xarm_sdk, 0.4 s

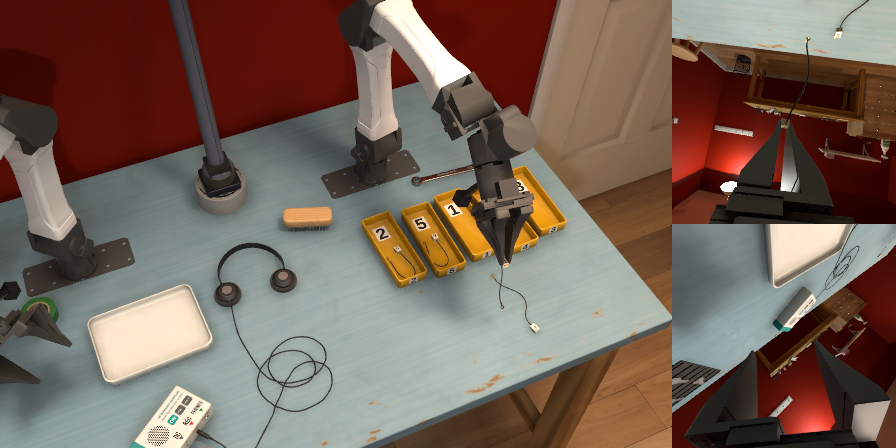R 316 -369 115, 61 55 -57, -23 81 53, 75. L 460 342 182, 83 -13 -54, 16 99 1, 9. Camera 1048 -201 1189, -58 25 -77, 39 92 0
right.set_servo_cartesian([315.7, -369.2, 115.3, 136.7, 38.8, 165.4])
right.set_gripper_position(850)
left.set_servo_cartesian([459.8, 342.1, 182.1, 179.0, 57.0, 170.2])
left.set_gripper_position(101)

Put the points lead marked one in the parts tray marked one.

right.set_servo_cartesian([315.7, -369.3, 115.3, 136.7, 38.8, 165.4])
left.set_servo_cartesian([375.5, 360.1, 184.7, 179.0, 55.7, 171.1])
left.set_gripper_position(67)
